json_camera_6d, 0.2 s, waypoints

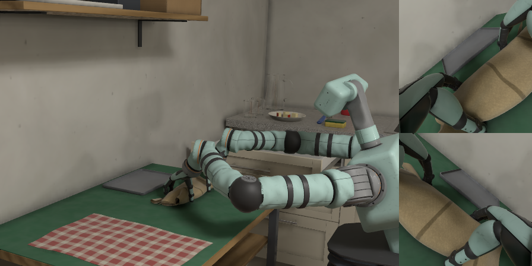R -3 187 1758, -12 99 5, -89 -12 44, 70, tips 12 0 106, 18 77 105, 4 89 105. L -60 208 1650, 4 93 36, 89 13 -44, 66, tips 13 -2 106, 18 -77 105, 4 -84 105. Base. Camera 1369, 3 -98 -20
{"right": {"position": [-0.003, 0.187, 1.758], "rotation": [-0.442, -0.010, -0.897, -0.890, -0.124, 0.440], "gripper": 0.070, "thumb": [0.012, 0.000, 0.106], "index": [0.018, 0.077, 0.105], "middle": [0.004, 0.089, 0.105]}, "left": {"position": [-0.060, 0.208, 1.650], "rotation": [0.455, -0.334, 0.825, 0.890, 0.128, -0.439], "gripper": 0.066, "thumb": [0.013, -0.002, 0.106], "index": [0.018, -0.077, 0.105], "middle": [0.004, -0.084, 0.105]}, "base": [0.000, 0.000, 0.000]}

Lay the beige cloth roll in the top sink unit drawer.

{"right": {"position": [-0.002, 0.189, 1.758], "rotation": [-0.443, -0.011, -0.896, -0.890, -0.115, 0.441], "gripper": 0.050, "thumb": [0.013, 0.013, 0.107], "index": [0.017, 0.065, 0.105], "middle": [0.003, 0.083, 0.106]}, "left": {"position": [-0.059, 0.209, 1.649], "rotation": [0.454, -0.335, 0.826, 0.890, 0.118, -0.441], "gripper": 0.048, "thumb": [0.013, -0.015, 0.106], "index": [0.018, -0.063, 0.105], "middle": [0.004, -0.077, 0.106]}, "base": [0.000, 0.000, 0.000]}
